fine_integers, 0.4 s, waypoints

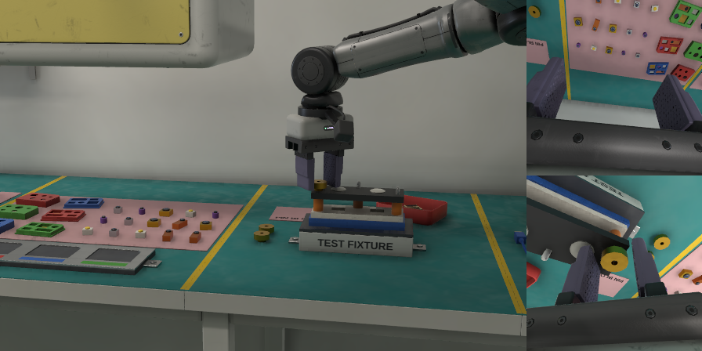R 448 -182 110, 0 0 -100, -60 80 0, 37. L 448 107 295, 0 0 -100, 0 100 0, 94. Base. Camera -658 -294 369, 96 18 -22, 18 -98 0
44801,-18177,10973,9872,-29822,-33,3708,44760,10665,29524,7,-31413,-1,9400,0,0,0

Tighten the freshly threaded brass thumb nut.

44757,-18178,11010,22309,-22105,-30,3728,44766,10643,29499,7,-31413,0,9400,1,-6,-1
